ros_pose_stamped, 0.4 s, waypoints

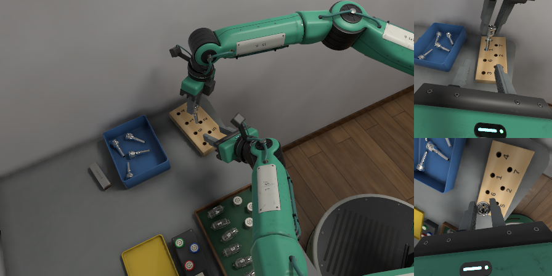R 779 46 148, 14 23 -96, -3 -97 -23, 25. L 679 106 146, 82 -32 -47, -44 -88 -19, 46. Camera 427 544 921, 29 -45 -84, -89 -45 -7
right_pose: {position: {x: 0.7794, y: 0.0464, z: 0.1476}, orientation: {x: -0.990, y: 0.023, z: -0.070, w: 0.116}}
right_gripper: {position: 0.0248}
left_pose: {position: {x: 0.6793, y: 0.1063, z: 0.1459}, orientation: {x: 0.822, y: -0.245, z: 0.513, w: 0.039}}
left_gripper: {position: 0.0457}

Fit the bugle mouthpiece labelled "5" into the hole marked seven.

right_pose: {position: {x: 0.8205, y: 0.0040, z: 0.1215}, orientation: {x: -0.989, y: 0.007, z: -0.146, w: 0.023}}
right_gripper: {position: 0.0000}
left_pose: {position: {x: 0.6692, y: 0.1089, z: 0.1468}, orientation: {x: 0.823, y: -0.245, z: 0.512, w: 0.038}}
